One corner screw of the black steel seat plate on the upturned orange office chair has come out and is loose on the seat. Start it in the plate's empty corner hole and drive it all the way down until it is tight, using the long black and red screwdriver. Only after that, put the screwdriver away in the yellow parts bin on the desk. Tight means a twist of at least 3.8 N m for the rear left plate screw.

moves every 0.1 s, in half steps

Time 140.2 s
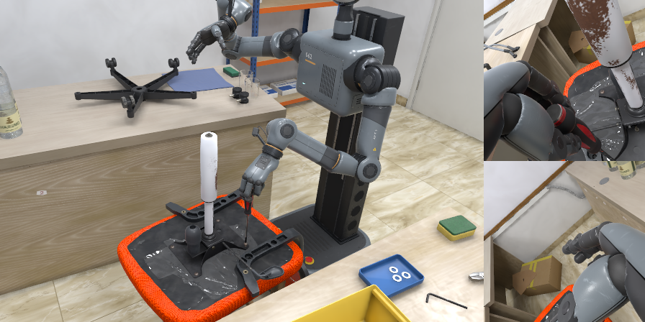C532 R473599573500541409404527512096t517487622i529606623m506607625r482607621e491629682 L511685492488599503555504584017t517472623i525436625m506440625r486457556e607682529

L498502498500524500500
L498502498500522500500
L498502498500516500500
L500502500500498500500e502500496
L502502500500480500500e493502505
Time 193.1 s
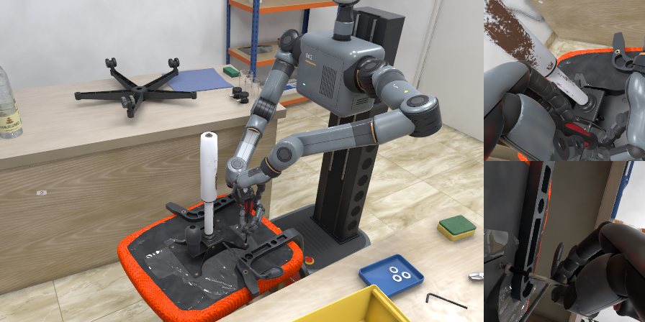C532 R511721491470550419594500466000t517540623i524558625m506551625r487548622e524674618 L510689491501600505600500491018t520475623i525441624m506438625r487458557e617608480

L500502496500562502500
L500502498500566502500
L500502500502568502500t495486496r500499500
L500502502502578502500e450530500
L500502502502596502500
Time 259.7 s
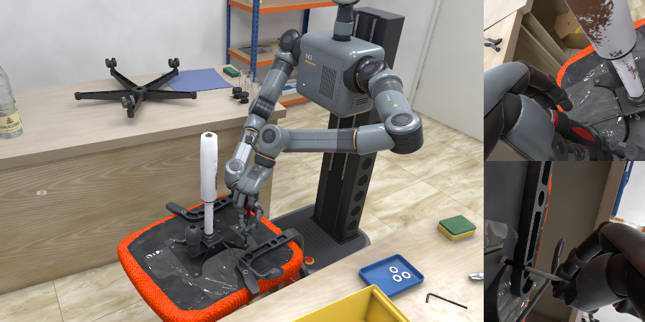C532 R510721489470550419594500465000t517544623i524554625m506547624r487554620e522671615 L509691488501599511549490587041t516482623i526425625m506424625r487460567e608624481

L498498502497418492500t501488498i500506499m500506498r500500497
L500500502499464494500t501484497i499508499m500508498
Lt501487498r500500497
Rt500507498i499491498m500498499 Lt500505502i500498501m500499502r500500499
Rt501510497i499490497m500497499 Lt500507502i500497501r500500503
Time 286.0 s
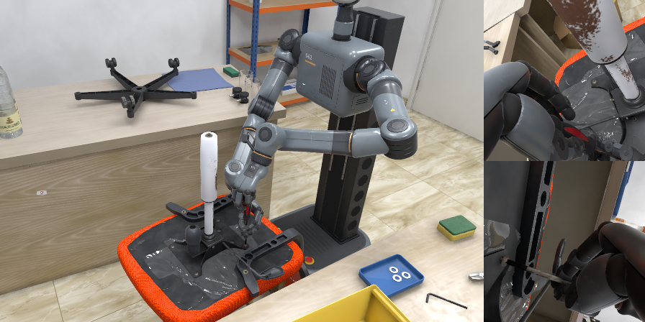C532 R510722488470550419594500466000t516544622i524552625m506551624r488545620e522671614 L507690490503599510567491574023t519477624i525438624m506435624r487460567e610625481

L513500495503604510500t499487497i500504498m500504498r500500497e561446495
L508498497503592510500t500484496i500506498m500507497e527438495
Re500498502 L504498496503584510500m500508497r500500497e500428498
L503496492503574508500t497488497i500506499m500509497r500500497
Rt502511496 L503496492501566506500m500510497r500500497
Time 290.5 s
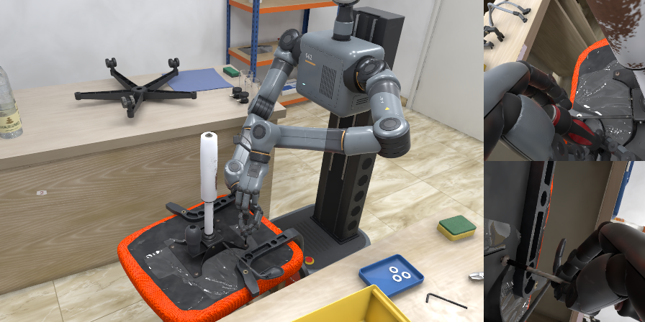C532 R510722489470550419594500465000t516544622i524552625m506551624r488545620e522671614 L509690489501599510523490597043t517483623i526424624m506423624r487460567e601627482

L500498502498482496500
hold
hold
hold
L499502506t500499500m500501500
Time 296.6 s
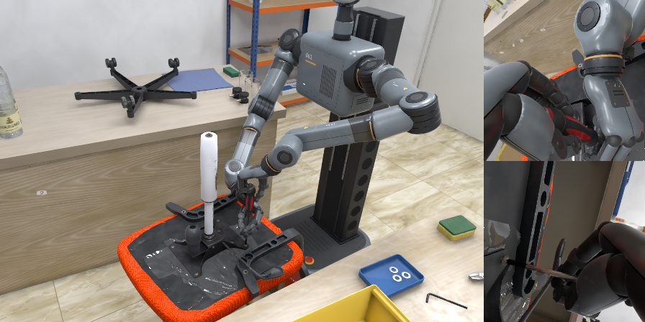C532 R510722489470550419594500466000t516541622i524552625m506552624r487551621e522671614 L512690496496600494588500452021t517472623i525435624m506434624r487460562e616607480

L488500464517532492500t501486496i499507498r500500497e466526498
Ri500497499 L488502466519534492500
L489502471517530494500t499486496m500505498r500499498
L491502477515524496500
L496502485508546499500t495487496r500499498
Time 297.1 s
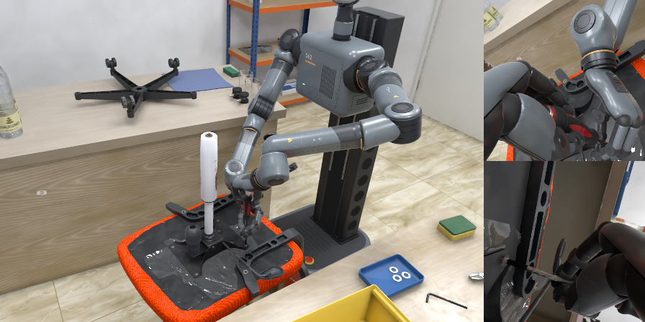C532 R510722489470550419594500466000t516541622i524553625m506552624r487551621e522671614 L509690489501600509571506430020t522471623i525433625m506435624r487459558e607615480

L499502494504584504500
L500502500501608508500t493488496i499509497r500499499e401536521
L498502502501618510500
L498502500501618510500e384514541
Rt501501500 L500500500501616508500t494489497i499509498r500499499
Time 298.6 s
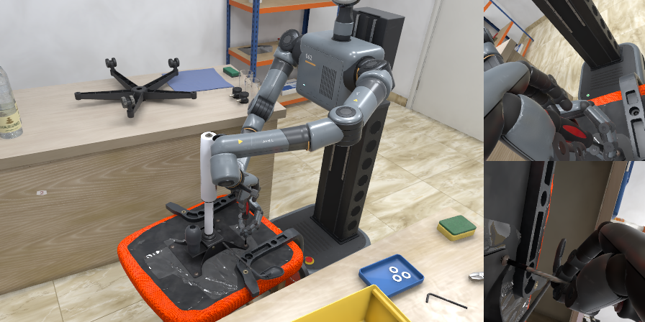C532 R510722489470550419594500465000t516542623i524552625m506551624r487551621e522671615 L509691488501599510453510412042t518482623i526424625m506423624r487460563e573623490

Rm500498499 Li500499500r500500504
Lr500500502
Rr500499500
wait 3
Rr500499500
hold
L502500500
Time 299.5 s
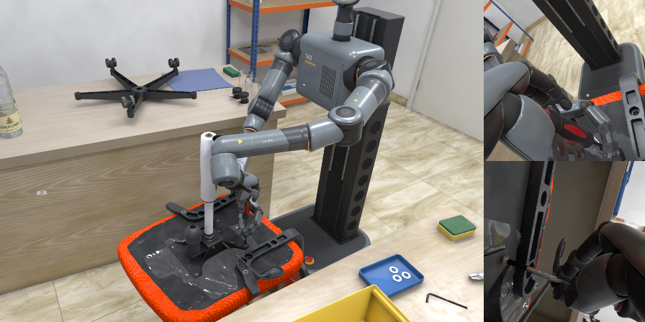C532 R510722489470550419594500466000t516543623i524552625m506551624r487549621e521671615 L509691488501599510453510412043t517483623i526423625m506423624r487460566e573623490

hold
Rr500499500
hold
hold
L500500502498470496500e515490490
Rr500499500 L500498504497422492500
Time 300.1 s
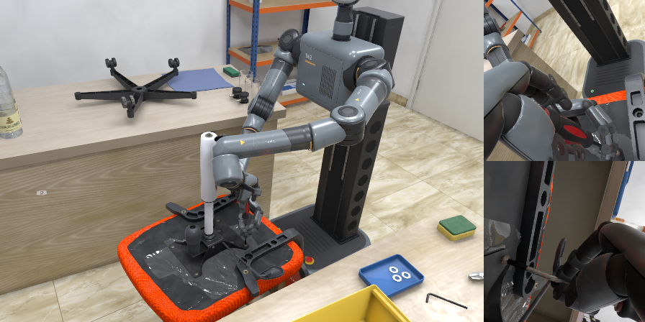C532 R509722489470550419594500466000t516543623i524552625m506551624r487548621e522671614 L509691489502600509468509406043t517483623i526423625m506423624r487460566e575623490

L502498504497392492500
L504500502499384492500e610480456
L502498500499384492500
Rr500499500 L500498500499382492500
L500498502501394494500e588454486
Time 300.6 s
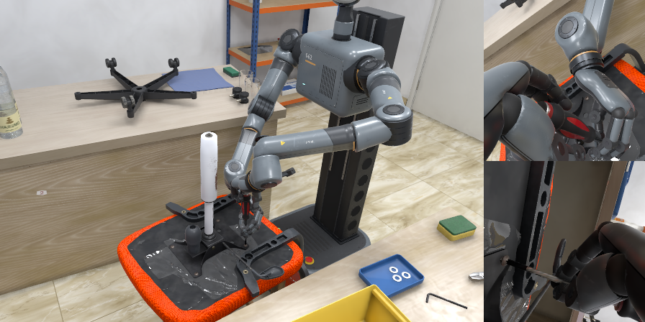C532 R510722489470550419594500466000t516543623i524552625m506551624r487547621e522671614 L509691489503600509568504427043t517483623i526423625m506423624r487460566e602616480

L502498502500412496500
L500498500498424496500e540454499
L500498500498430496500
L500498502498436496500
L500498504500442496500
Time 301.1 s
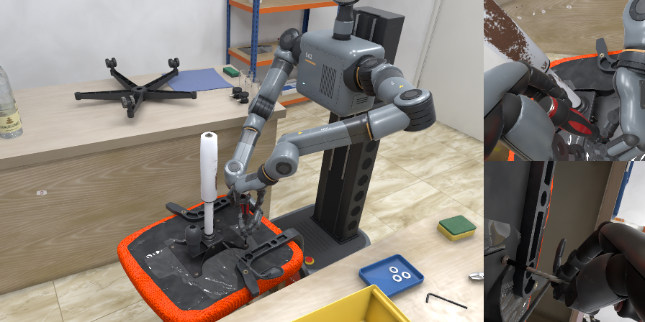C532 R510722489470550419594500466000t516543623i524552625m506551624r488546621e522670614 L509691489503599510599498485043t517483623i526423625m506423624r487460566e613605480

L499498506500444498500
L499500506498440496500e524536499
Re498504504 L500502504499426494500e520564500
L498500500497414494500
L498498500497404494500
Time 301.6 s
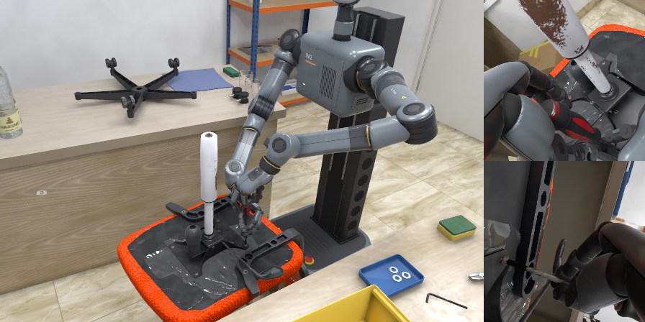C532 R510722489470550419594500466000t516543623i524552625m506551624r488546621e522671614 L509690489502599510586493550043t517483623i526423625m506423624r487460566e616614480

L496500502497394492500
L496500502497384490500
L496498500495384489500
L500498502497420492500
L500498504498466496500
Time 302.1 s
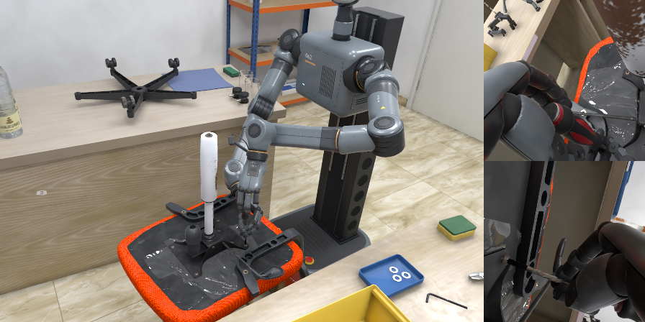C532 R509722489470550419594500465000t516543623i524552625m506551624r488546621e522671614 L509690489501599510518490598043t517483623i526423625m506423624r487460566e600626482

L502500502
L502500500498500498500
hold
Lt500499500i500501500
L500500504t500495500i500505500m500504500
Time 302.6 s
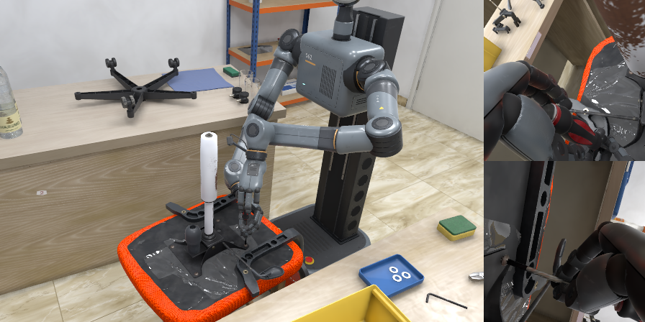C532 R510722489470550419594500466000t516543623i524552625m506551624r488546621e522671614 L509690489502600509515490598043t517483623i526423625m506423624r487460566e598626482

L497500506t500494500i499506500m500505500
L497500506t500490500i499510500m500510500
Lt500490500i499512500m500511500
Lt500490500i499510500m500511500
Lt500501500i500501499m500499500
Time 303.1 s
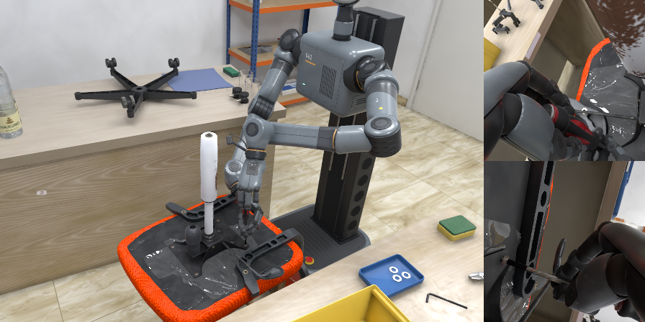C532 R510722489470550419594500466000t516543623i524552625m506551624r488546621e522671614 L508690490502600509515490598022t516474624i525434626m506436625r487460566e598626482

Lt501495498i500503498m500498499r500500499
Lt502488496i500505497m500500498r500500497
Lt502485496i499507498m500504498
Li499510498m500505499r500500497
L500500498502534502500m500505499r500500497
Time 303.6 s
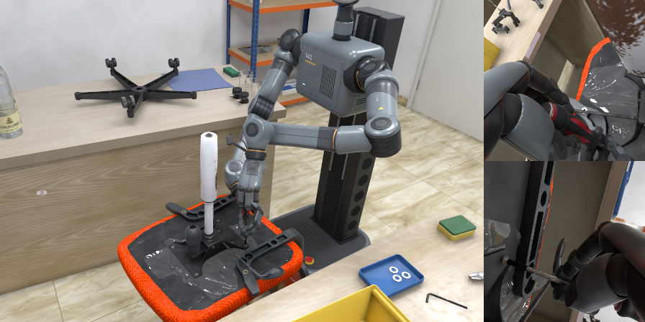C532 R510722489470550419594500466000t516543623i524552625m506551624r488546621e522671614 L508690490502600510518490598021t517472623i525433625m506435623r487460563e598626482

L500502496503580506500e566466486
L504502496503608510500t501488497r500500497
Ri499491497m500497499 L506502497503616510500t498487496
Rt502510496 L504502496503608510500t496487497i499511497m500501500r500499497
L502502496503592510500m500501500e532454498
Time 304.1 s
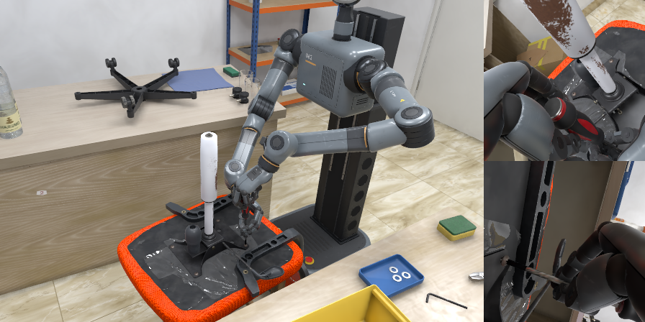C532 R510722489470550419594500466000t516542623i524551625m506551624r488546621e522671615 L509691489503600510590494543017t517470622i525433625m506439622r487459559e615617480

Ri499491496 L500502496503582508500t499488497i499512497m500502500r500499498
L500498496503574508500t501491498r500499498
Ri499492497r500504500 L500498496503568506500t502494499m500503500r500499499
Rt502511496i499492497m500497499 L500498496501562506500t500511503i501493502m500496502r500500501
Rt503513495i499491496m500496498r500503499 L498498500501562506500t500510503i501493502m500496502r500502510
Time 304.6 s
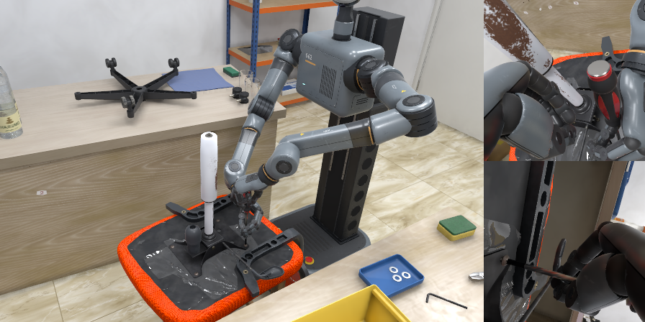C532 R510722489470550419594500466000t516543622i524551625m506551624r487549620e522671614 L509691488502600510598500480006t517463621i525441623m506440623r487458558e615609480

L500498502502546504500t500503501i500498501m500500501r500502509e480502500
L500498502t500501501i500499501m500501501r500501507
L500498500500504500500t500499500i500499500m500501500
Lt500494499i500502500m500503499r500500499
Rt502506498i500495498m500499499r500502501 Lt500501501i500499501m500501500r500500501
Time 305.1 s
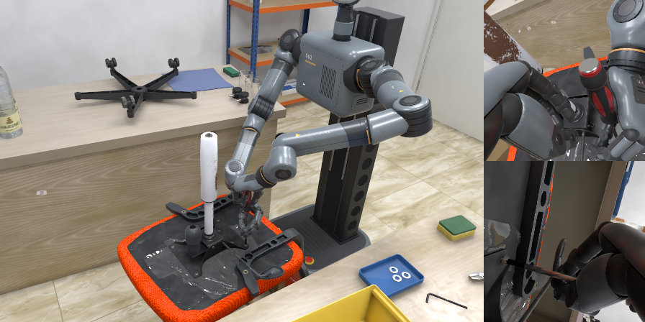C532 R510722489470550419594500466000t516543622i524552625m506551624r487550620e522671615 L509691489502599510594502465006t517463622i525440624m506441624r487460566e612609480

Rt501500500i500498499m500500501 L500500500t500496499i500502500m500503499r500500499
Lt500501500i500499500m500499500
Rm500499500 L500500504498498500500t500508501i501493500m500491501r500499500
L499498506t500520501i502483500m500481501r500500501
Ri500498499 L501498506496498502500t500522501i502482500m500481500
Rt500501499 L501500506496498502500i501488500m500487500
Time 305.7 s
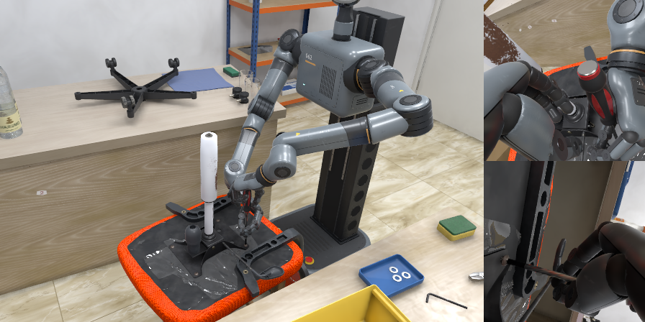C532 R510722489470550419594500466000t516542623i524552625m506551625r487551620e522671615 L509691490502600508594501466036t517479624i526425624m506426625r487460566e612609480

L501500510496496500500
L499500512494496499500
L500500514492496501500
L502500516490494501500
L501500522488492501500
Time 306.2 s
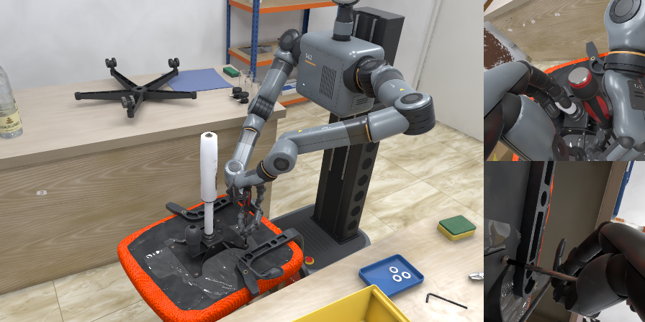C532 R510722489470550419594500466000t516541622i524552625m506551624r487551620e522671615 L509691493502600502595499470049t517487623i527421625m506420625r487460566e613608480

L501500528488490501500
L500500532486490500500
L500500532484490502500
L498500532484488502500
L498500530484488500500
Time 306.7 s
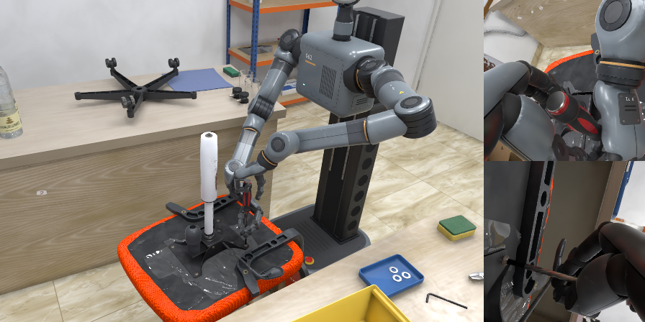C532 R510722489470550419594500466000t516541622i524552625m506551624r487551620e522671615 L509691500502599488598496480049t517487623i527420625m506420625r487460566e614611480

Rt501502500 L501500528486490500500e490514499
L499500522490492501500e490506501
hold
L500500502498500502500
hold
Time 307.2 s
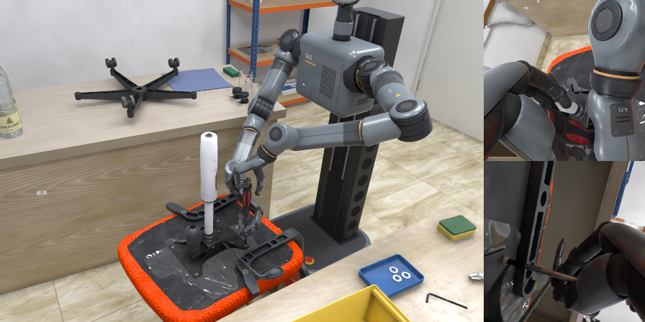C532 R510722489470550419594500466000t516542623i524552625m506551624r487551620e522671615 L509691504502598481599495486049t517487623i527420625m506420625r487460566e612613480

hold
hold
Lt500494500i500505500m500505500
hold
Lm500505500
Lt500496500i500505500m500505500
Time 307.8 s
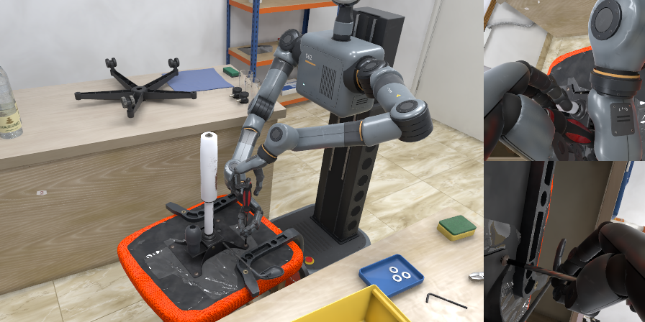C532 R510722489470550419594500466000t516542623i524552625m506551624r487551620e522671615 L509691504502598480599496486040t517482623i526425625m506425625r487460566e612613480

Lt500496500i500505500m500505500
Lm500505500
Lt500496500i500505500m500505500
Lt500496500i500505500m500505500
Lt500496500m500505500
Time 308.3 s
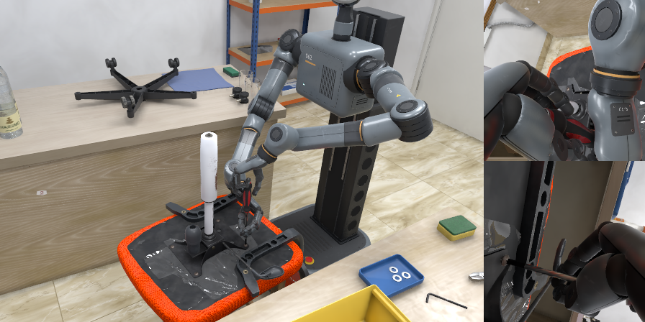C532 R510722489470550419594500466000t516542623i524552625m506551624r487551620e522671615 L509691504502598480599496486027t517477624i525432625m506432625r487460566e612613480

Lt500496500i500505500m500505500
Lt500501500i500501500m500505500
Lt501489498i500505499m500505498r500500499
Lt502475492i499510496m500509495r500500497
Lt503465487i499515495m500513493
L501498492504500498500m500514493r500500497
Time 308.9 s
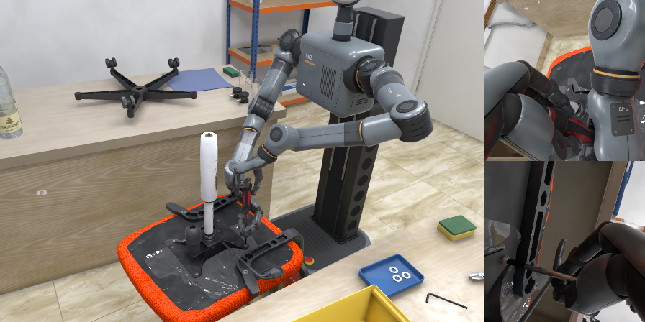C532 R510722489470550419594500466000t516542623i524552625m506551624r487551620e522671615 L509691504502598480599496486021t517473623i525435624m506436624r487460564e612613480

L502496480512500499500t504468488i499517495m500516493r500500497
L502496466518500502500
L503498458520500502500r500500497
L503498456522500501500
L503500460520500500500r500499497
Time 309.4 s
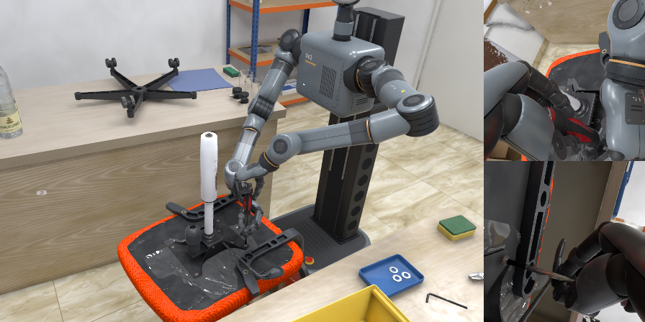C532 R510722489470550419594500466000t516542623i524552625m506551624r487551620e522671615 L510690496501600496599499485020t516473623i525435625m506436624r487460560e616608480

L501500472514500502500
hold
Lr500499498
hold
hold
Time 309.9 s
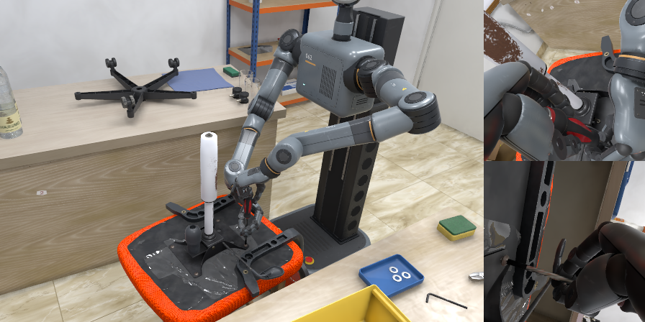C532 R510722489470550419594500466000t516542623i524552625m506551624r487551620e522671615 L510690493500600502599500485020t516473623i525435625m506436624r487458557e616607480

L500502498500522498500
L500502498500544498500
L500502500500554500500
L500502502500556500500
L500502500500558500500
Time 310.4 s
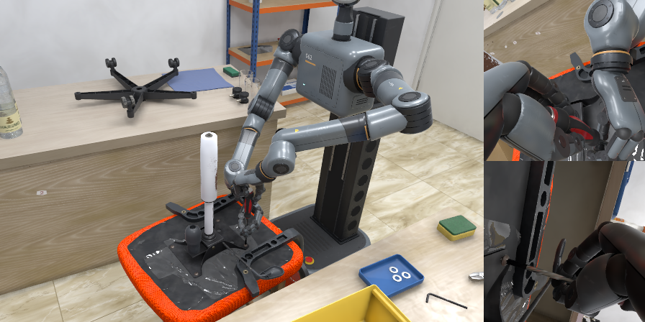C532 R510722489470550419594500466000t516542623i524553625m506551624r487551620e522671615 L510690493501600502585501447019t522473623i525434625m506439624r487458556e611607480

L500502500500558500500t499468487i499518493m500512494r500499500
L500502502502560500500
L500502502502558500500t495469487
L500502500500558500500e453518505
L500502500500554500500
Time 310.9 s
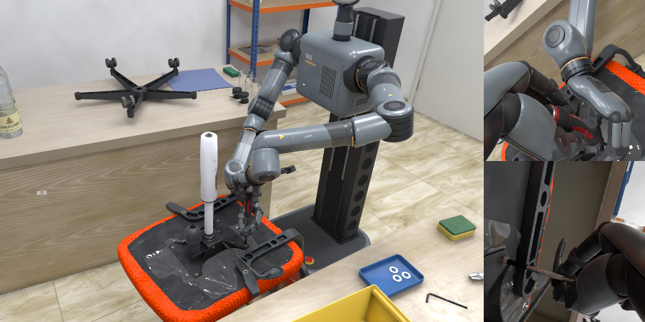C532 R510722489470550419594500466000t516542623i524553625m506551624r487551620e522671615 L510690493500600503547503412019t523472623i525434625m506438624r486457556e602614480

L500502500500534500500
Lt494469488m500512495
L502500500498504498500
Lt493470488
L500502500
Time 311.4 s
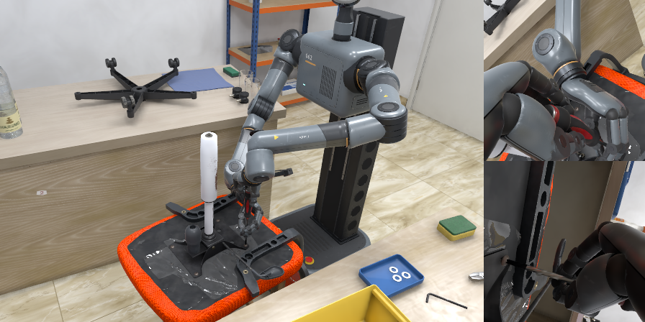C532 R510722489470550419594500466000t516542623i524553625m506551624r487551620e522671615 L510690493500600503538503407019t521472623i525434625m506438624r486457556e598615481

hold
hold
L502502500500532500500t494469487
L502502500500564500500
L498502500500576500500
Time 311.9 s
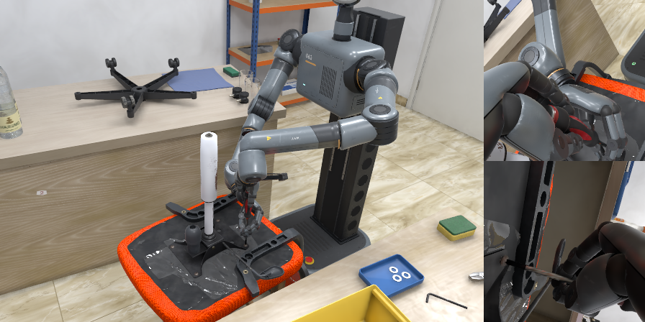C532 R510722489470550419594500466000t516542623i524553625m506551624r487551620e522671615 L510690493500600503510503401020t519472623i525434624m506437624r486457556e593617482

L498502500498578500500e427510524
L498502500498578500500
L500500500498572500500
L500500500498546498500
hold
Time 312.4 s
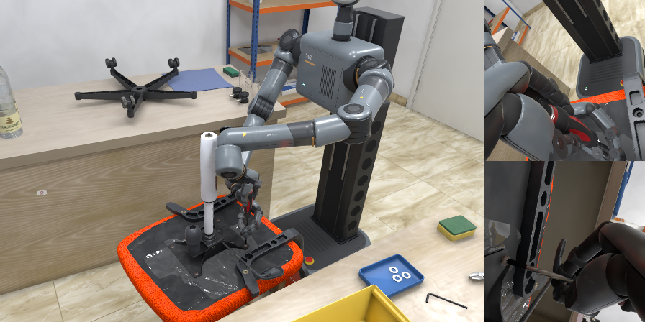C532 R510722489470550419594500466000t516542623i524553625m506551624r487551620e522671615 L510690493500600503457503410020t518472623i525434624m506436624r486457556e578620487

L500500498498504500500t496470488m500515494
hold
L500500498
L497502490502506498500
L496502483508510499500
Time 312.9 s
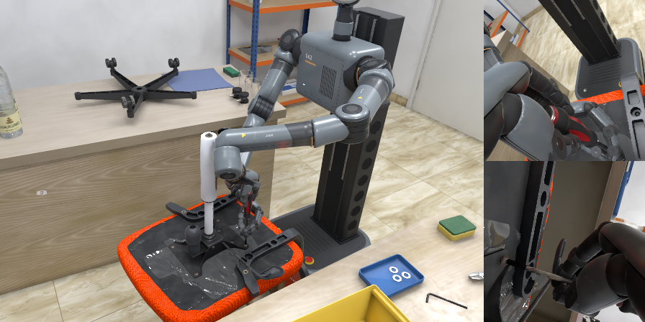C532 R510722489470550419594500466000t516542623i524553625m506551624r487551620e522671615 L510690491501600505455505411020t516472623i525434624m506436624r486457556e577620488

L498502484508508499500
L500502486506504499500t498477492i499514496m500511495
Ri500496499 Lt499492498i500505499m500504499
L500500496t500501500i500499500m500499500
L500500500t500501500i500499500
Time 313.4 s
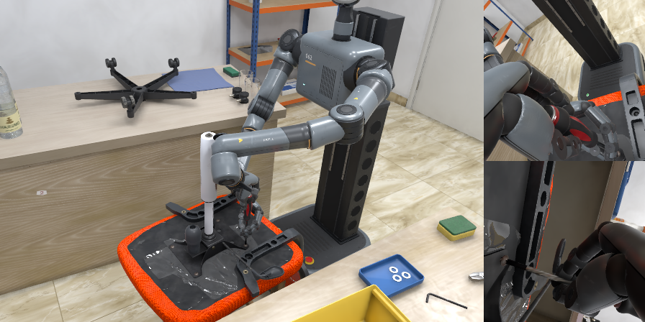C532 R510722489470550419594500466000t516542623i524553625m506551624r487551620e522671615 L509690489501600510453509412023t517474623i525432625m506436625r486457556e574622490

Lt500501500i500498500m500498500
Lt500502500i500498500m500497500
Lt500506500i500495500m500493500r500501502
L500500500t500511500i501490500m500487500r500501505
Ri500496499 Lt500508500i501493500r500503506
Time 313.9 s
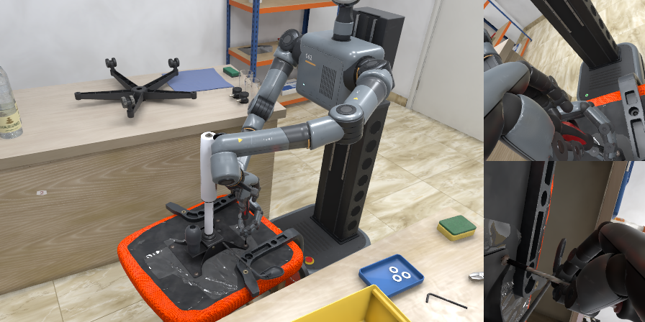C532 R510722489470550419594500465000t516541623i524552625m506551624r487551620e522671615 L509690489501600509453509412040t516482623i526425625m506425625r487458560e574622490

Rt501505499i500495499 Lt500504500m500495500
Rt502511496i499491497m500497498r500499500 Lr500501505
Rt502515495i499488496m500496498 Lr500500504
hold
Rr500499500 Lr500500502
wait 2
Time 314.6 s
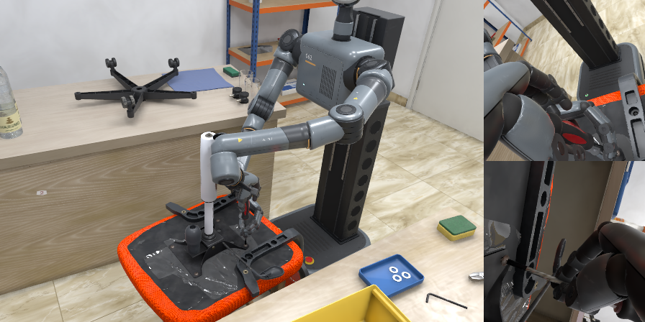C532 R510722489470550419594500466000t516543623i524552625m506550624r487550621e522671615 L509690489501600509453509412044t516484623i526423625m506423625r487460567e573622490

Rr500499499 L498500502498456496500e528494483
L498500504495414491500
Rr500499500 L502500502495392491500e592482456
Re502496498 L502498500497384492500
L502498500499382494500
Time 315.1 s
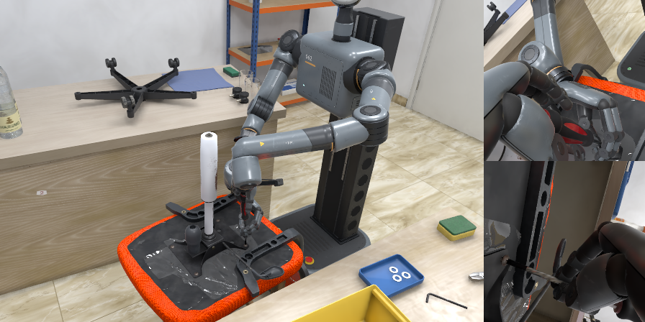C532 R510722488470550419594500466000t516543623i524552625m506550624r487549620e521671615 L509691489503600507524506403044t516484623i526423625m506423625r487460567e590618483

L500498500498384496500
Rr500499500 L502500502498398496500
L502498500498416496500e555454496
L500498500498424498500
L498498500498432498500e526454503
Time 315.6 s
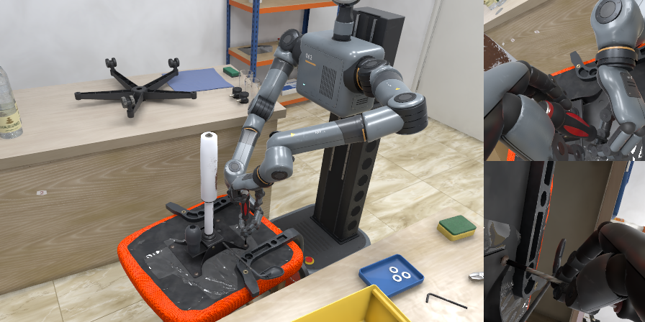C532 R510722489470550419594500466000t516543623i524552625m506550624r487548620e522671615 L509691489504600507591500458044t516484623i526423625m506423625r487460567e609607480

Rr500499500 L500498502500440498500
L500498504500444498500
L501500506498446498500e524518499
L500500504496440498500e527546497
Rr500499500 L500502502498424496500e521566496
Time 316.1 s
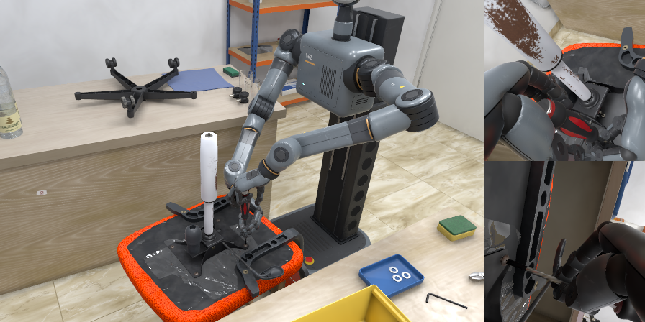C532 R510722489470550419594500466000t516543623i524552625m506550624r487547620e522671614 L509690490504600508599495512044t516484623i526423625m506423625r487460567e615607480

L498500502498414496500
L498500500497400494500
Rr500499500 L496498502495390493500
L496498502495384491500
L498498502495384491500e406538513
